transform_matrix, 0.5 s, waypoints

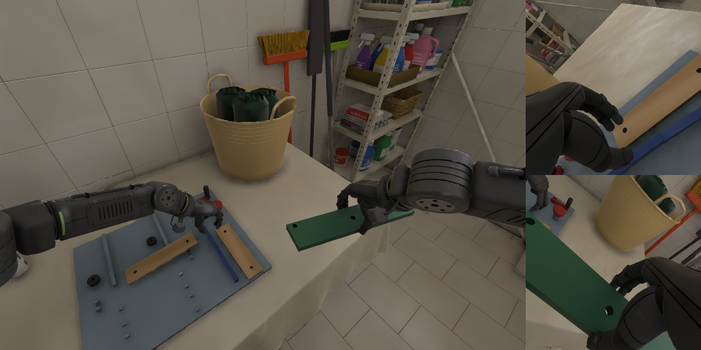R 448 -220 281, 0 0 -100, 96 27 0, 52, tips 13 7 105, 20 72 105, 5 72 106, -9 36 47, -19 35 43. L 590 116 99, -1 0 -100, -53 85 0, 27, tips 13 -20 105, 20 -59 105, 5 -60 105, -9 -34 56, -18 -33 50. Base. Camera 140 -7 662, 77 -6 -63, -7 -100 0
right matrix: -0.273 0.962 0.000 0.448 0.962 0.273 -0.001 -0.220 -0.001 0.000 -1.000 0.281; gripper: 0.052; thumb: 0.013 0.007 0.105; index: 0.020 0.072 0.105; middle: 0.005 0.072 0.106; ring: -0.009 0.036 0.047; little: -0.019 0.035 0.043
left matrix: -0.850 -0.527 -0.009 0.590 -0.527 0.850 -0.001 0.116 0.008 0.004 -1.000 0.099; gripper: 0.027; thumb: 0.013 -0.020 0.105; index: 0.020 -0.059 0.105; middle: 0.005 -0.060 0.105; ring: -0.009 -0.034 0.056; little: -0.018 -0.033 0.050
base: 0.000 0.000 0.000

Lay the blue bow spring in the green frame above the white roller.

right matrix: -0.273 0.962 0.000 0.448 0.962 0.273 -0.001 -0.220 -0.001 0.000 -1.000 0.283; gripper: 0.038; thumb: 0.016 0.040 0.097; index: 0.019 0.054 0.103; middle: 0.005 0.055 0.102; little: -0.018 0.035 0.043
left matrix: -0.850 -0.527 -0.002 0.591 -0.527 0.850 0.003 0.117 0.000 0.004 -1.000 0.082; gripper: 0.016; thumb: 0.013 -0.028 0.102; index: 0.020 -0.053 0.104; middle: 0.005 -0.054 0.104; ring: -0.009 -0.035 0.053; little: -0.018 -0.033 0.049
